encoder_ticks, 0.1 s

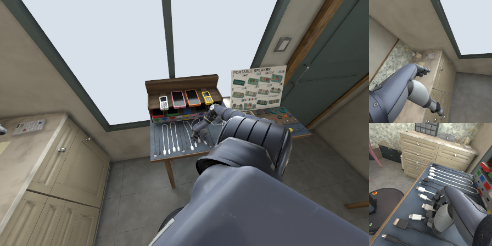R joints -18 53 7 70 106 -78 -75, 292 -465 -4, -28 32 -91, 69 72 4, 4, tips 19 33 106, 18 60 108, 6 44 67, -10 41 60, -22 40 55. L joints 84 15 -50 88 45 -108 51, 607 61 454, 0 0 -100, -100 0 0, 96, tips 15 12 123, 21 -106 124, 4 -106 125, -13 -107 122, -28 -104 102. Torso joints 843. Base. Head -53 50. Camera 96 -61 691, 39 -51 -76, -79 -61 0
1845,2657,2129,2847,3257,1156,1199,4,19,33,106,18,60,108,6,44,67,-10,41,60,-22,40,55,3004,2222,1474,3052,2566,820,2623,96,15,12,123,21,-106,124,4,-106,125,-13,-107,122,-28,-104,102,843,0,0,2048,1450,2614

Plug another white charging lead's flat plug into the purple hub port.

1846,2660,2131,2846,3260,1152,1202,0,18,35,105,19,57,106,6,45,66,-10,41,59,-21,40,54,3004,2223,1475,3053,2566,820,2623,96,15,12,123,21,-106,124,4,-106,125,-13,-107,122,-28,-104,102,843,0,0,2048,1450,2614
